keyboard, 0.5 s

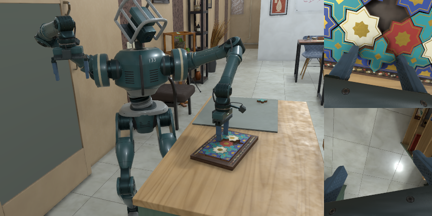R -382 231 1128, 0 100 0, 99 0 11, 110. L 246 539 1150, 1 100 -1, -59 -1 -81, 63. Base. Camera 1384, -2 32 95, 100 5 0

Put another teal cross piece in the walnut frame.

L> f6 z15
